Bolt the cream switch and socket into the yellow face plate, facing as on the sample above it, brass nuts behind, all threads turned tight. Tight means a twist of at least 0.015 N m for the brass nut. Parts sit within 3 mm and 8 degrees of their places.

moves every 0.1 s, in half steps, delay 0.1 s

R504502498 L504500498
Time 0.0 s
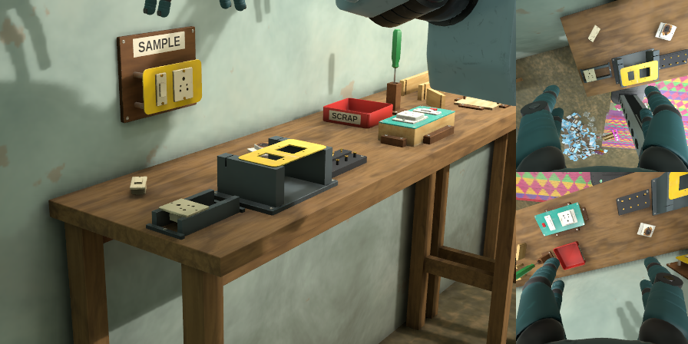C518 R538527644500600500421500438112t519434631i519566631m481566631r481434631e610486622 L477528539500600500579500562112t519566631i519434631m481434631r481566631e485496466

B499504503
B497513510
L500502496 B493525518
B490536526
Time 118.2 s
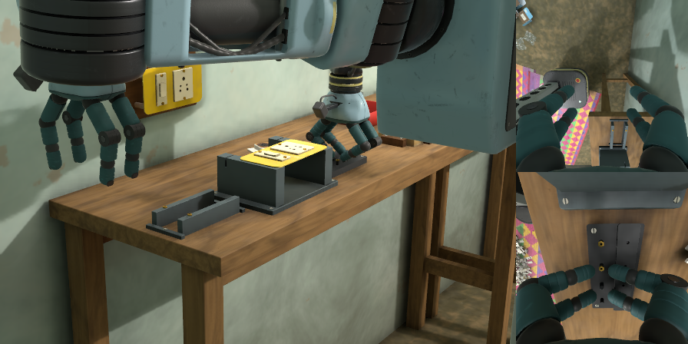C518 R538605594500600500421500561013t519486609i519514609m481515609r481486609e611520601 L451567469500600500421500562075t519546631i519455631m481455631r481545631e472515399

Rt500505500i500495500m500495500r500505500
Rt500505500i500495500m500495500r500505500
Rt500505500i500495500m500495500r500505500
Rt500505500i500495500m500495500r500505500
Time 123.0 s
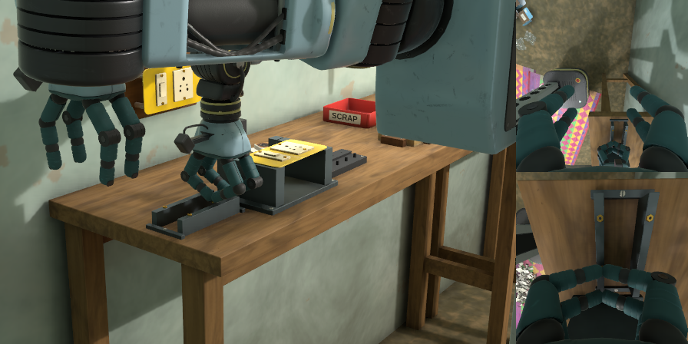C518 R486603531500600500421500561000t519494609i519507610m481506609r481494609e547523577 L451567469500600500421500562075t519546631i519455631m481455631r481545631e471514399

hold
R504504500
R504506500
hold
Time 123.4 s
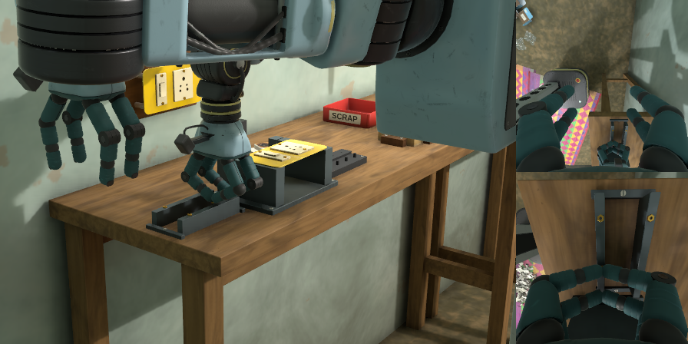C518 R486603531500600500421500561000t519494609i519507610m481506609r481494609e547522577 L451567469500600500421500562075t519546631i519455631m481455631r481545631e471514399

hold
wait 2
R505502502t500502498i500496497m500497498r500503498
Rt500499500i500499500m500500501r500499500
Rt500491500i500508499m500509500r500491500
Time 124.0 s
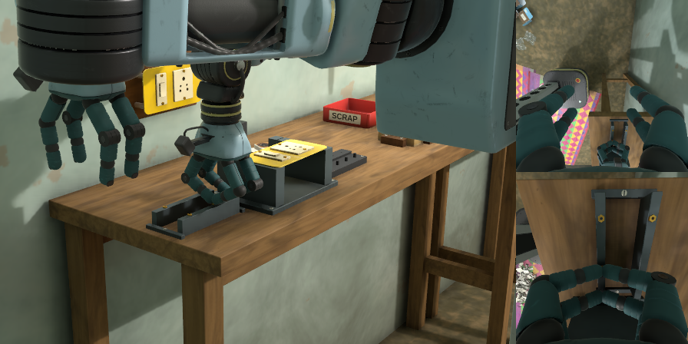C518 R486603530500600500421500561000t519494609i519507610m481506609r481494609e547522577 L451567469500600500421500562075t519546631i519455631m481455631r481545631e471514399

Rr500491500
hold
Ri500504500
hold
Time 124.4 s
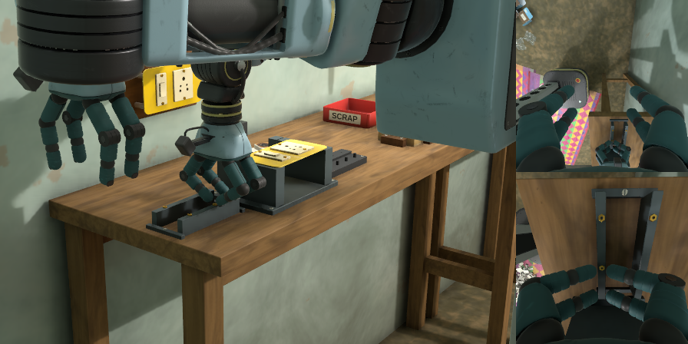C518 R486603530500600500421500561014t519485609i519515609m481515609r481485609e547522577 L451567469500600500421500562075t519546631i519455631m481455631r481545631e471514399

hold
R503498501
R503490501
R506474504
R508454509
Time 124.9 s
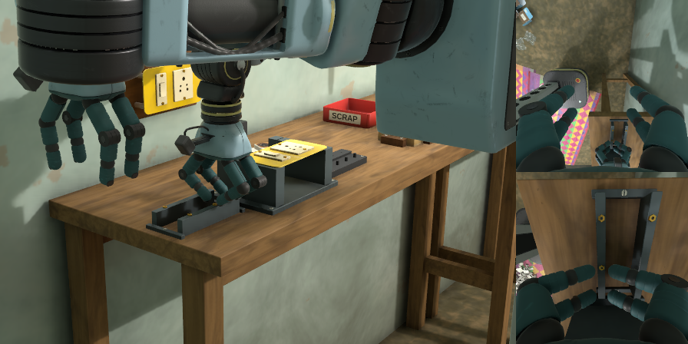C518 R486602530500600500421500561014t519485609i519515609m481515609r481485609e547522577 L451567469500600500421500562075t519546631i519455631m481455631r481545631e471514399

R523436527
R546422556
R571426587
R589440609
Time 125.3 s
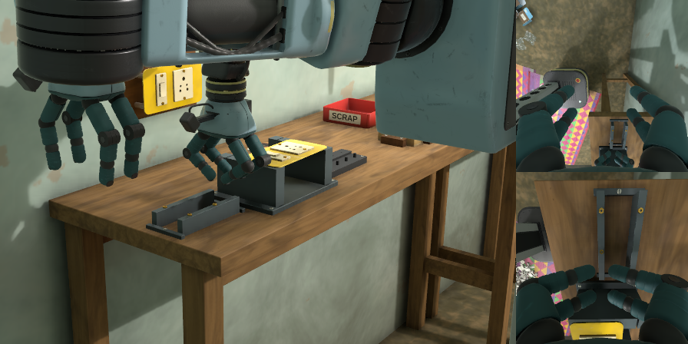C518 R491590537499600500421499561014t519485609i519515609m481515609r481485609e554515585 L451567469500600500421500562075t519546631i519455631m481455631r481545631e471514399

R601462622
R609480625499500498500
R613492628
R613498629
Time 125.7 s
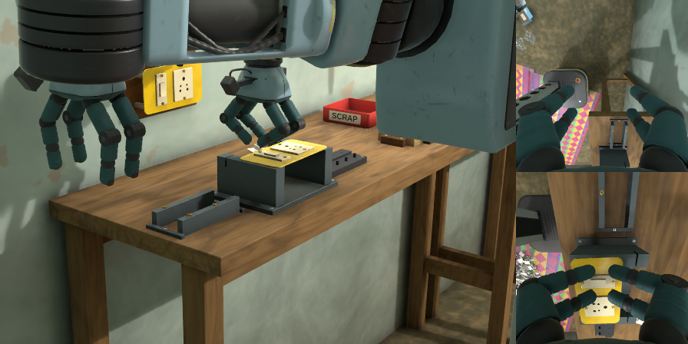C518 R507585557499600500421499561014t519485609i519515609m481515609r481485609e576512597 L451567469500600500421500562075t519546631i519455631m481455631r481545631e472514399

R613502629e617494528
R613506629e616496517
R605526620
R591558604
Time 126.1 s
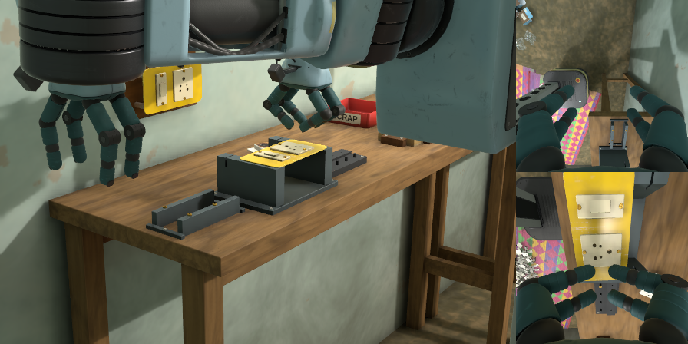C518 R525586577499600499421499561014t519485609i519515609m481515609r481485609e600513601 L451567469500600500421500562075t519546631i519455631m481455631r481545631e472515398

R570584581
R547590553
R528574529
R515546513
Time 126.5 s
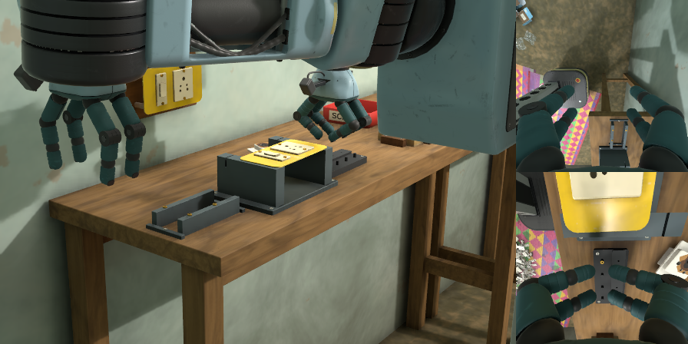C518 R533597587500600499421500561014t519485609i519515609m481515609r481485609e607518601 L451567469500600500421500562075t519546631i519455631m481455631r481545631e472515399

hold
hold
hold
hold
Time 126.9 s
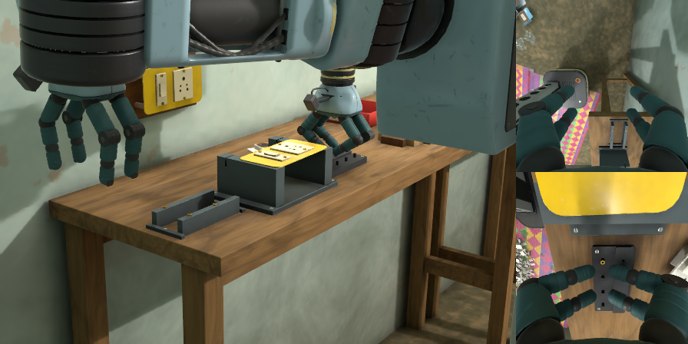C518 R534601588500600500421500561014t519485609i519515609m481515609r481485609e607519601 L451567469500600500421500562075t519546631i519455631m481455631r481545631e472515399

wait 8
R501514502
R499524503
R499528503
R502524504
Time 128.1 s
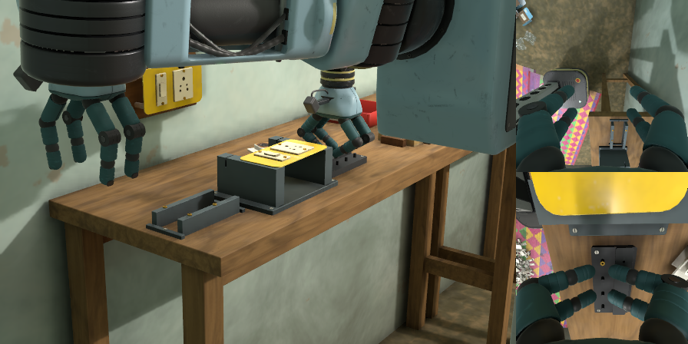C518 R534603588500600500421500561014t519485609i519515609m481515609r481485609e606519601 L451567469500600500421500562075t519546631i519455631m481455631r481545631e472515399

R501516502
R503510501
hold
hold
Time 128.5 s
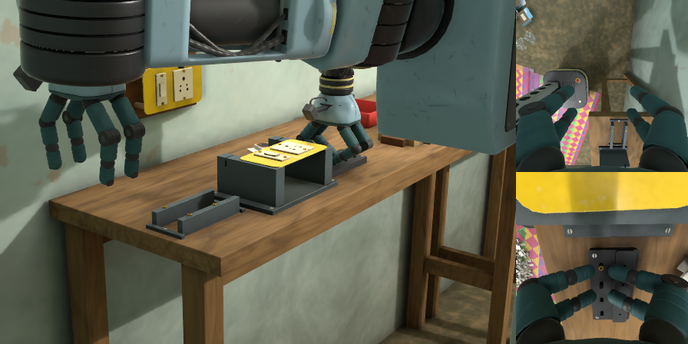C518 R534605588500600500421500561014t519485609i519515609m481515609r481485609e605520601 L451567469500600500421500562075t519546631i519455631m481455631r481545631e472515399

hold
Rt500505500i500495500m500495500r500505500
hold
Rt500505500i500495500r500505500
Rt500505500i500495500m500495500r500505500
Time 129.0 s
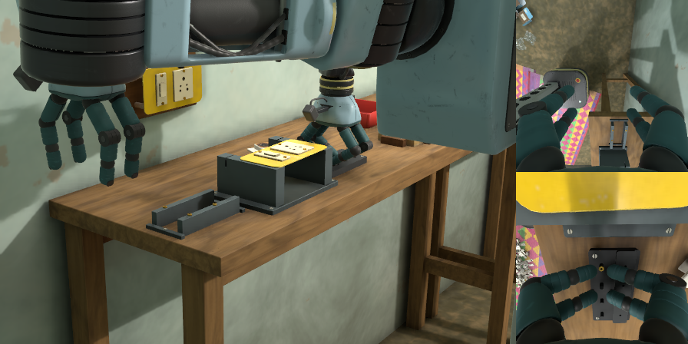C518 R534605588500600500421500561006t519489609i519511609m481511609r481489609e606520601 L451567469500600500421500562075t519546631i519455631m481455631r481545631e472515399

Rt500505500i500495500m500495500r500505500
Rt500505500i500495500m500495500r500505500
Rt500501500i500499500m500499500r500501500
Rt500502499i500497498m500497498r500503498
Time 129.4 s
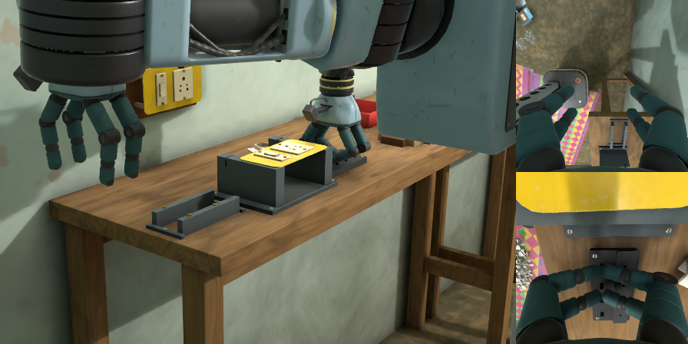C518 R534605588500600500421500561000t519494609i519507609m481507609r481493610e606520601 L451567469500600500421500562075t519546631i519455631m481455631r481545631e472515399

Rt500504497i500494496m500495496r500506496
Rm500494496
Ri500493496m500494496r500506496
Ri500493495r500506496
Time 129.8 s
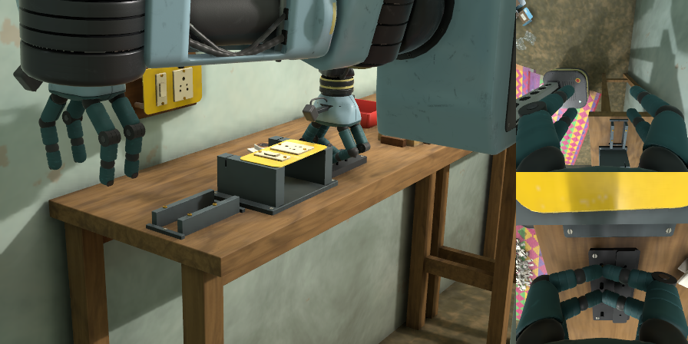C518 R534605588500600500421500561000t519494609i519507609m481506608r481494609e606520601 L451567469500600500421500562075t519546631i519455631m481455631r481545631e472515399

R503500501
R503492501
R503480501
R501458502
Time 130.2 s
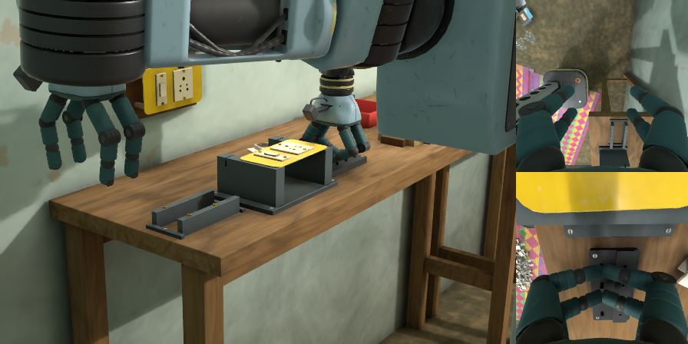C518 R534604588500600500421500561000t519494609i519507609m481506608r481494609e606520601 L451567469500600500421500562075t519546631i519455631m481455631r481545631e472515399

R497436497
R477412477500502500500e461462502
R453400453
R421422430
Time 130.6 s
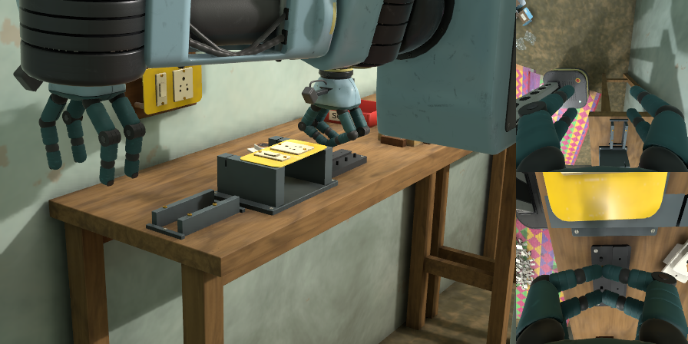C518 R530591585500600500421500562000t519494609i519507609m481506608r481494609e605515601 L451567469500600500421500562075t519546631i519455631m481455631r481545631e472514399

R394454411
R375482400
R368496394e311488458
R365500391e312492438
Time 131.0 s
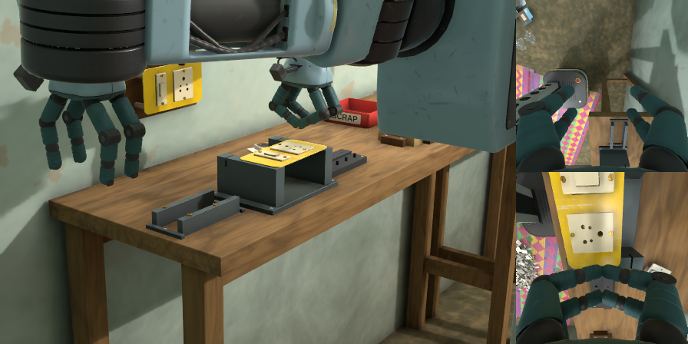C518 R514585572501600500422500562000t519494609i519507609m481506608r481494609e584513600 L451567469500600499421500562075t519546631i519455631m481455631r481545631e472514399

R365502391
R367506390
R371516390
R387544397
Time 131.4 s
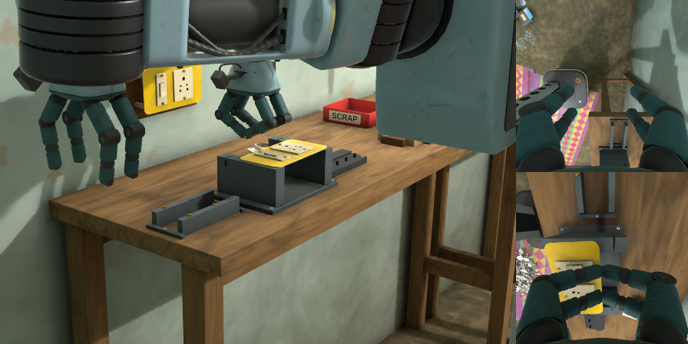C518 R489586553501600500422501562000t519494609i519507609m481506608r481494609e559514589 L451567469500600500421500562075t519546631i519455631m481455631r481545631e472515399

R408572405
R438580429
R464572452
R483554477
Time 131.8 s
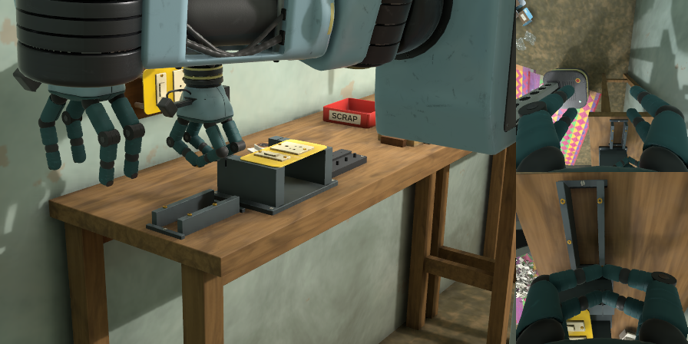C518 R477595541502600500422501562000t519494609i519507609m481506608r481494609e545521576 L451567469500600500421500562075t519546631i519455631m481455631r481545631e471515399

R496540491
R502528499
R503520501
R503514503
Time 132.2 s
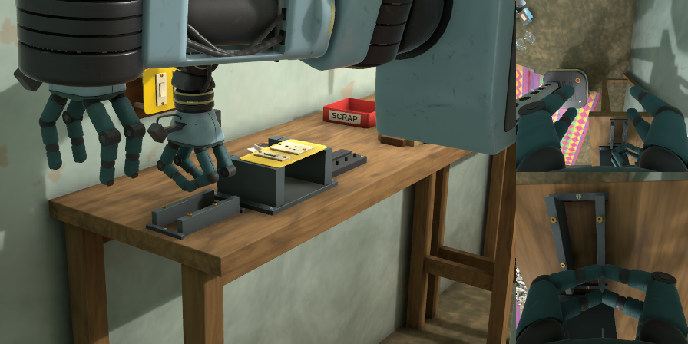C518 R476602538500600500422500562000t519494609i519507609m481506608r481494609e544524574 L451567469500600500421500562075t519546631i519455631m481455631r481545631e471515399

hold
hold
hold
hold
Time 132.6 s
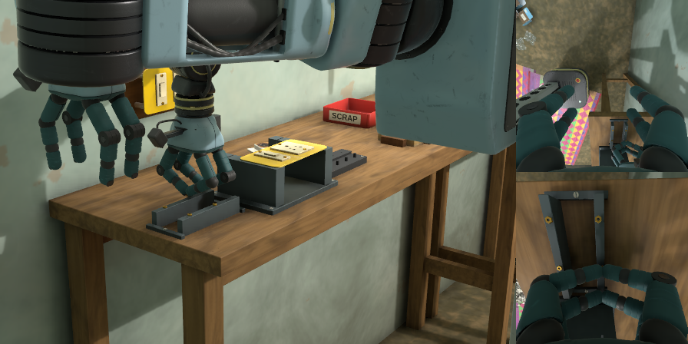C518 R476603539500600500422500562000t519494609i519507609m481506608r481494609e544524574 L451567469500600500421500562075t519546631i519455631m481455631r481545631e472515399

hold
hold
R507500501
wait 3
R504504500500498500500
R506506499
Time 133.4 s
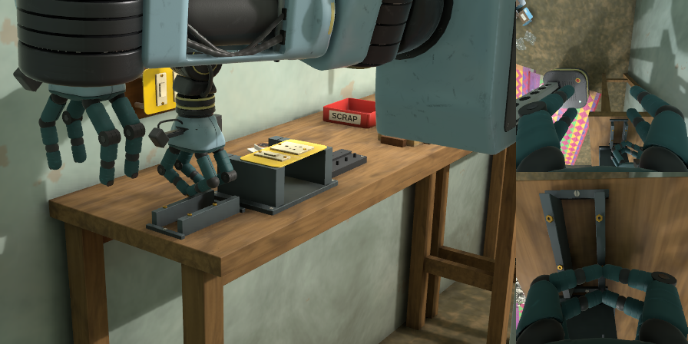C518 R476603539500600500422500562000t519494609i519507609m481506608r481494609e544524574 L451567469500600500421500562075t519546631i519455631m481455631r481545631e471515399

hold
R506504499
hold
hold
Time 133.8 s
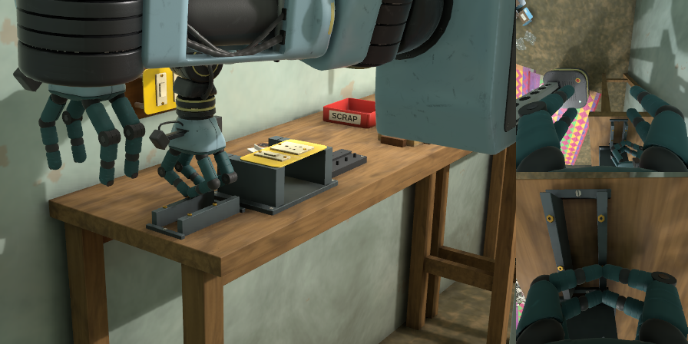C518 R476603538500600500421500561000t519494609i519507609m481506608r481494609e544525574 L451567469500600500421500562075t519546631i519455631m481455631r481545631e471515399

Lt500501500i500499500m500499500r500501500
Lt500506501i500494501m500494501r500506501
Lt500513501i500486501m500486501r500514501
Lt500517500i500482500m500482500r500518500
Lt500513500i500484499m500484499r500516499
Lt500509499
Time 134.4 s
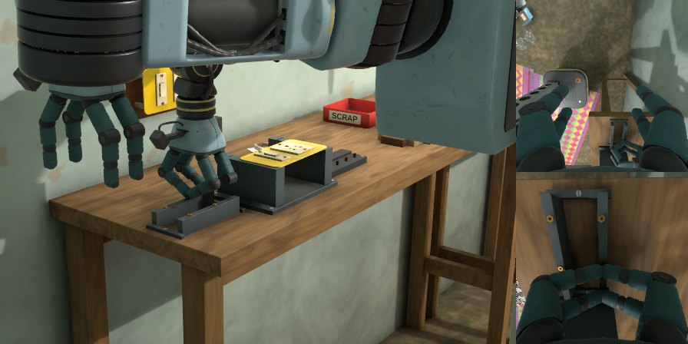C518 R476603538500600500421500561000t519494609i519507609m481506608r481494609e544525574 L451567469500600500421500562103t519560632i519441632m481441632r481559632e471515399

hold
Rm500495496r500505496
hold
Rt500502498i500496497m500499498r500501498 Lt500489500i500511500m500511500r500489500
Rt500499500i500500499m500502500r500498500 Lt500496501i500506502m500505502r500494502
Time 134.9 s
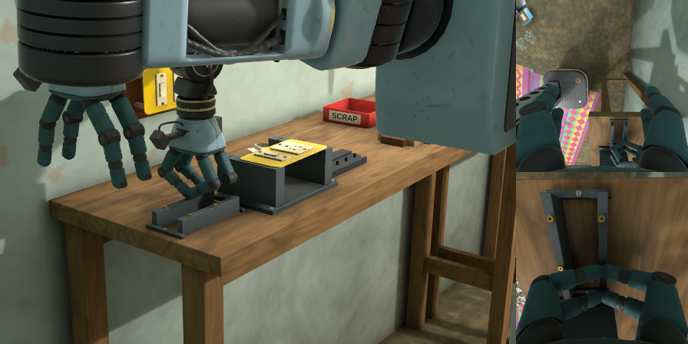C518 R476603538500600500421500561000t519494609i519507609m481506608r481494609e544525574 L451567469500600500421500562107t519561632i519438631m481438632r481562631e471515399

Rt500491500i500508500m500511501r500489501 Lt500497500i500505500m500504500r500496500
Lt500496500i500504500m500503500r500496500
Lt500497499i500503499m500502499r500497499
Rr500496500 Lt500496499i500504499m500503499r500496499
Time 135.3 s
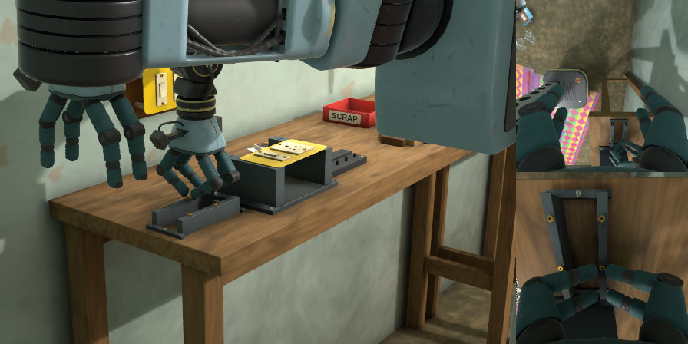C518 R476603538500600500421500561013t519485609i519514609m481516609r481484610e544525574 L451567469500600500421500562098t519557631i519443631m481442632r481557631e471515399

Rm500501500 Lt500498499m500503499r500497499
Lt500498500i500503500m500502500r500498500
Rm500499500r500501500 Lt500493501i500509501m500508501r500491501
Lt500499500i500500501m500501500r500500501
Lt500501500i500499500r500501500
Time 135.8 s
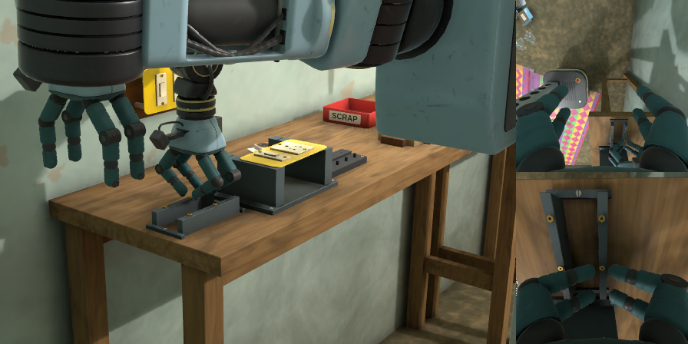C518 R476603538500600500421500561014t519485609i519515609m481516609r481484610e544525574 L451567469500600500421500562087t519552631i519449632m481447632r481552632e471515399

Rm500499500
hold
hold
R505496502
R505488502
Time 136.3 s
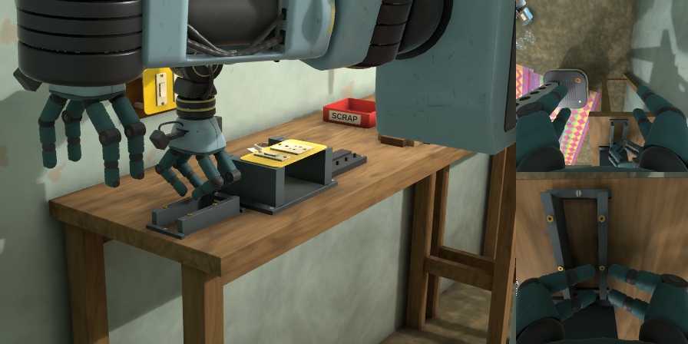C518 R476603538500600500421500561014t519485609i519515609m481515609r481485610e544524574 L451567469500600500421500562094t519555631i519445631m481445631r481555631e471515399

R505472502
R506452504
R518430521
R538410547
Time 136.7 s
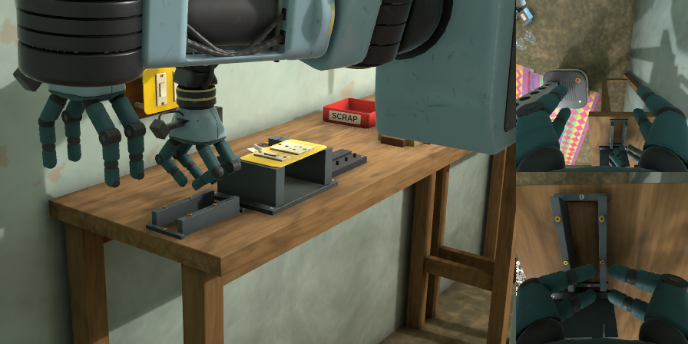C518 R477595540500600500421500561014t519485609i519515609m481515609r481485610e546521576 L451567469500600500421500562094t519555631i519445631m481445631r481555631e471515399

R565408574 L512510527
R589422594e566444561 L529526572
R608444608e586456567 L545542613
R618466614e598470564 L554552638
